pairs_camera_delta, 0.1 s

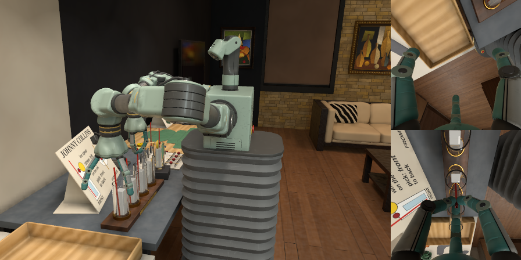R -250 87 1322, 0 96 28, 74 19 -65, 1, tips 0 -8 146, 9 5 146, -7 4 147. L -245 157 928, -1 96 26, 21 -26 94, 142, tips 0 82 147, 71 -41 147, -71 -41 147. Base. Camera 670, 1 -97 -26

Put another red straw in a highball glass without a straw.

R: position x=-1 y=+10 z=+0 rotation rx=+0.8 ry=+0.2 rz=-0.7 grip=-1 thumb thumb_x=+1 thumb_y=+5 thumb_z=-3 index index_x=-7 index_y=-4 index_z=-4 middle middle_x=+7 middle_y=-3 middle_z=-4 | L: position x=+0 y=+0 z=+0 | base forward=+0 left=+0 turn_left=+0.0
